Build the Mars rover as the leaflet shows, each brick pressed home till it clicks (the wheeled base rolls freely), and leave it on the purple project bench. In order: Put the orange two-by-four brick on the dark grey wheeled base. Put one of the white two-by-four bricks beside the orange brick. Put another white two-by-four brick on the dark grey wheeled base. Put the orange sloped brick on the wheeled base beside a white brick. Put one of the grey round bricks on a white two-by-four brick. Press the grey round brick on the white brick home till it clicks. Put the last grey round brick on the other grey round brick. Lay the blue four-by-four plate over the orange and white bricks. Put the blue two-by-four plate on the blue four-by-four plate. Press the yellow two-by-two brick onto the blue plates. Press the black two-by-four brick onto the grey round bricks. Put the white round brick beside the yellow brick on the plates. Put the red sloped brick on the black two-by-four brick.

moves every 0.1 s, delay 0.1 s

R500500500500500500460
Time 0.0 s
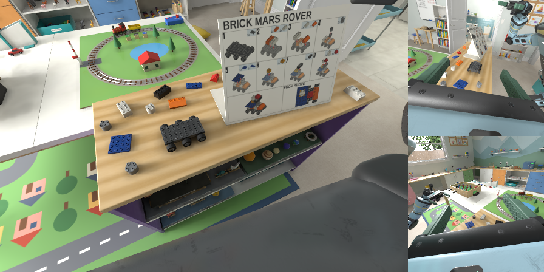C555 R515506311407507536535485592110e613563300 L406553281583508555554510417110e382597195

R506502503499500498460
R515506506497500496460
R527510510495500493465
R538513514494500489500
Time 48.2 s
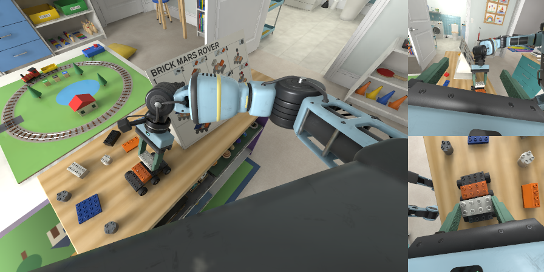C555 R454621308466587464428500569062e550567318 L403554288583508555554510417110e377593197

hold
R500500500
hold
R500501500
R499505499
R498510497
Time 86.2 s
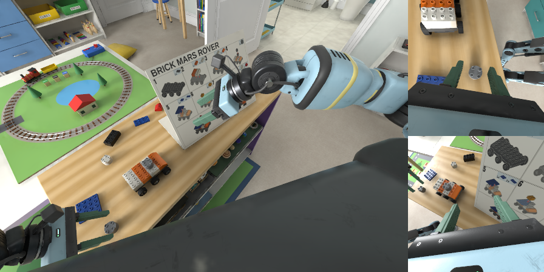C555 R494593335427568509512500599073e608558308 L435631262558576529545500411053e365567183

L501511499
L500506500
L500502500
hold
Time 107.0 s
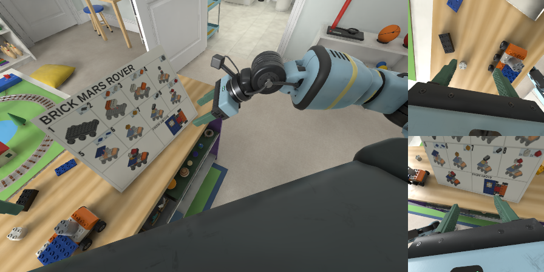C555 R494593335427568509512500599073e608558308 L384604271499600498593500462077e362564199

L492504513498492500500
L489506520497488501500e502506520
L485507525497485501500e502501525
L483507527497483501500e502498527
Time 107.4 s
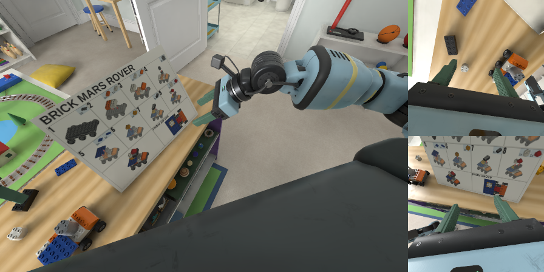C555 R494593335427568509512500599073e608558308 L380606277499600495597500476077e363566205

L483508528497482501500e503498528
L485508527497482500500e505499529
L488508525496483500500e506497528
L491508523496483500500e507498527
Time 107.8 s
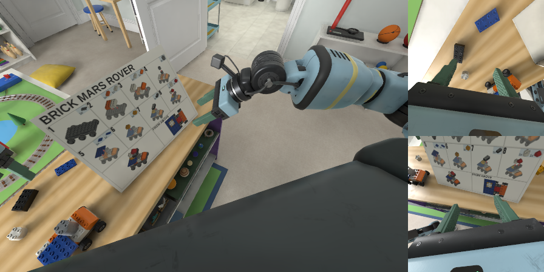C555 R494593335427568509512500599073e608558308 L373609289501599489600499503077e365566218

L494508522497482500500e507499525
L498508519497482499500e507498522
L501507517497483499500e508500520
L504508515497483499500e508502519
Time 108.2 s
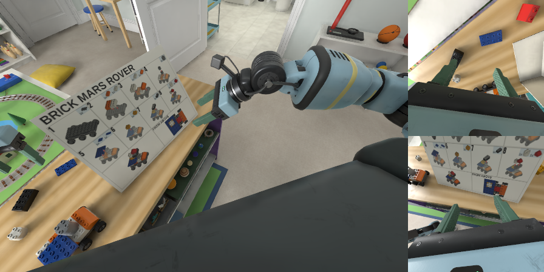C555 R494593335427568509512500599073e608558308 L371613298505599484596499530077e368565229

L507509513497482499500e508505517
L508509512497482499500
L509510512497483498500
L510515511497484498500
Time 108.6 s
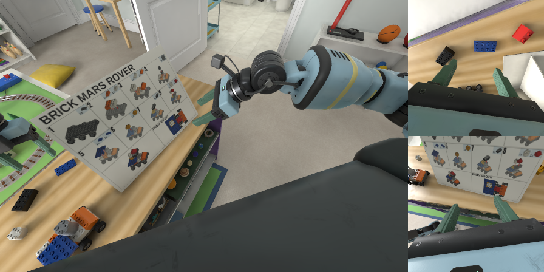C555 R494593335427568509512500599073e608558308 L374617304512598481584500554077e372566237

L510519510498485498500
L506524507499490499500
L503528503499494499500
L502528501
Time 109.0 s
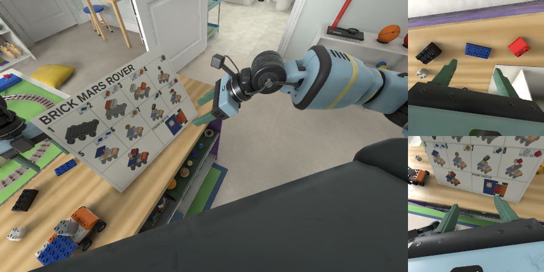C555 R494593335427568509512500599073e608558308 L377626308518597481572500569077e375570241

L500523501
L500514500
hold
hold
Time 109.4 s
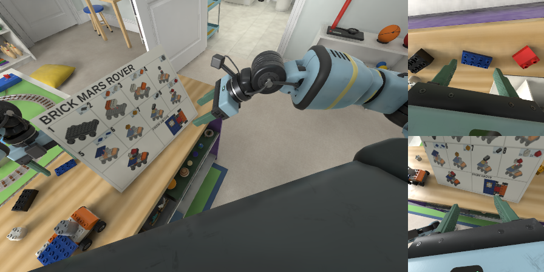C555 R494593335427568509512500599073e608558308 L378634308518596481572500570077e378574242

hold
L499505500
L499510499500501500500
L500511499
L500509500
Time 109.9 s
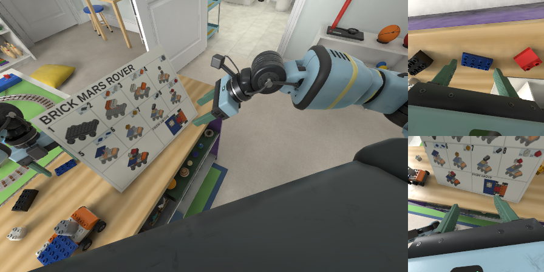C555 R494593335427568509512500599073e608558308 L377636307518597481572500569077e378575242

L500505500
hold
hold
L499500500500500500460
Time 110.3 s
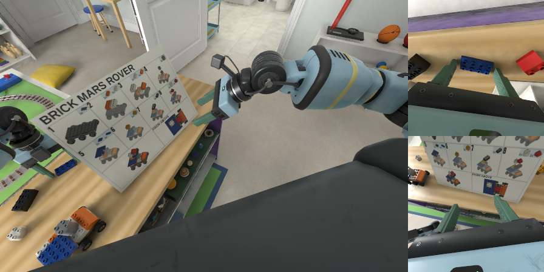C555 R494593335427568509512500599073e608558308 L378639307518597481572500569077e378575242

L500500500500500500460
L500500500500500500460
L500500500500500500460
L500500500500500500490
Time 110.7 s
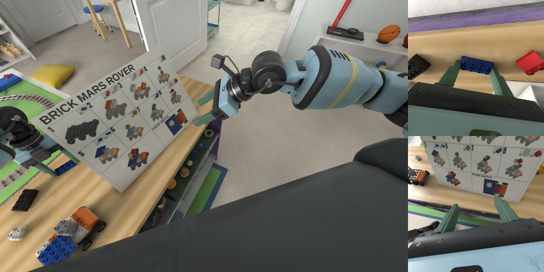C555 R494593335427568509512500599073e608558308 L377639307518597481572500569063e378575242

L500500500500500500490
L500495500500500500490
L500487500
L500481500
L500480500
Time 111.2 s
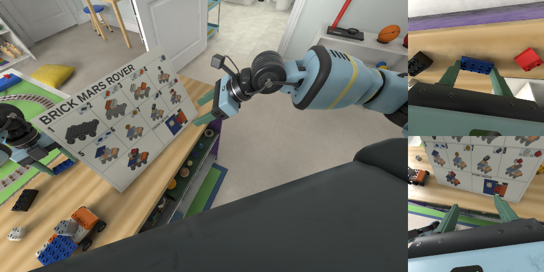C555 R494593335427568509512500599073e608558308 L377635307518597481572500569062e378574242

L500484500
hold
hold
hold
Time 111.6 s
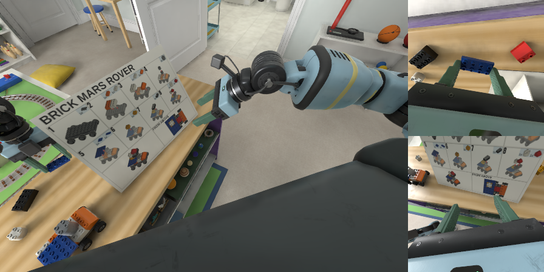C555 R494593335427568509512500599073e608558308 L377630307518597481572500569062e376572242

hold
L500489500
L500476499
L499464497
L499459491500498500500e487480490
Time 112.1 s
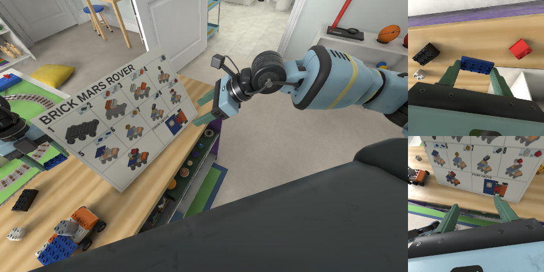C555 R494593335427568509512500599073e608558308 L377625307518597481572500569062e375570241

L498469475500494500500e480482473
L497486459500491500500e478492456
L502500452500490499500
L509506451500490499500
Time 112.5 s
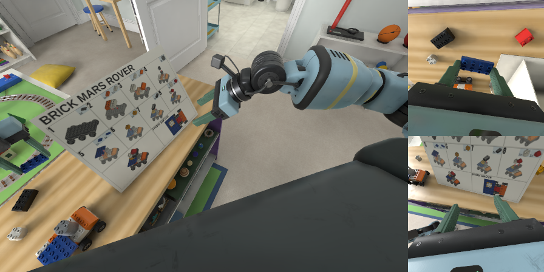C555 R494593335427568509512500599073e608558308 L376612297518597483567500575062e368564230

L518508452499492499500
L524507454499493499500
L527506455500494500500
L527506458500495500500
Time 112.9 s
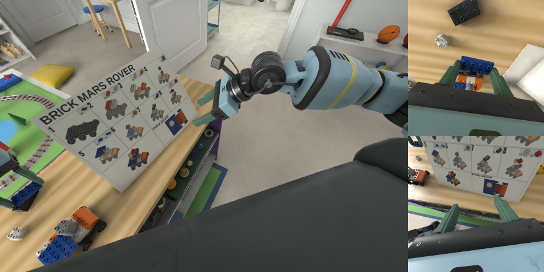C555 R494594335427568509512500599073e608558308 L384615276521597485557500582062e362562208

L525506463500495499500
L522506469500496499500
L517505476499497499500
L512506482499498499500
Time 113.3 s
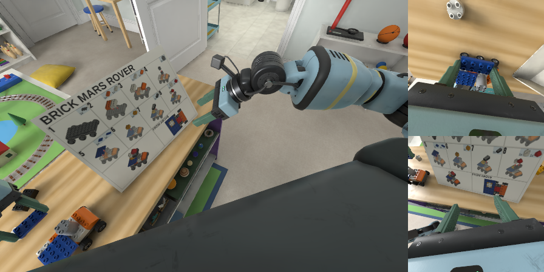C555 R494594335427568509512500599073e608558308 L394617260522597487550500586062e361555193

L509509488500499500500
L507511493
L505508496
hold
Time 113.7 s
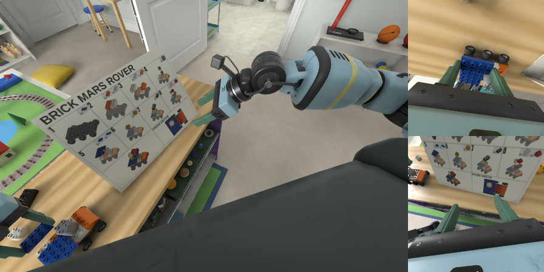C555 R494594335427568509512500599073e608558308 L399621254523597487549500587062e361553190

L500500500500499500500
hold
hold
L503504497500501500500
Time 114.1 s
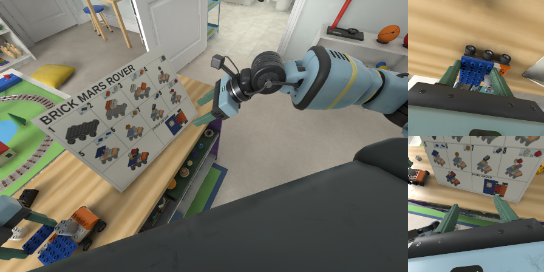C555 R494594335427568509512500599073e608558308 L400621254523597488548500588062e361553189

L505508495500502500500
L504506496500502500500
hold
hold
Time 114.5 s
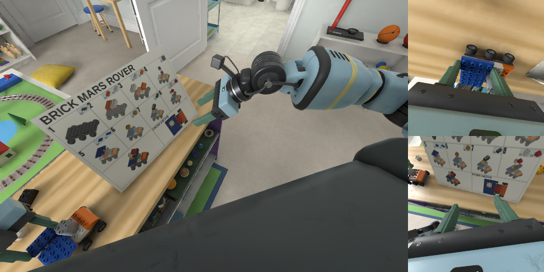C555 R494594335427568509512500599073e608558308 L401624252523597487550500587062e361554189

L500500500
hold
hold
L501501500
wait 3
L501504500500499500500
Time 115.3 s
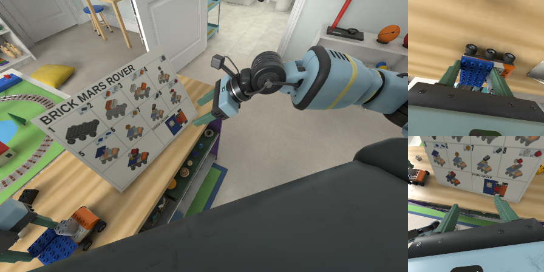C555 R494594335427568509512500599073e608558308 L401624252522597487550500587062e361554189

L501507500500498500500
L500505500500499500500
hold
L499504499500501500500
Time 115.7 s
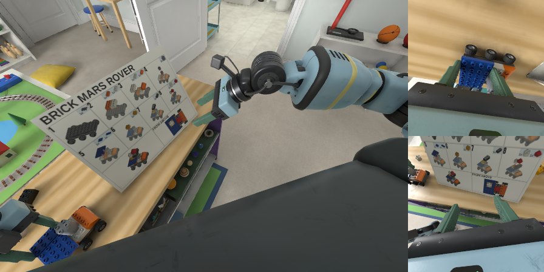C555 R494594335427568509512500599073e608558308 L401625252523597487549500587062e361554190

hold
hold
hold
L499508500500500501500
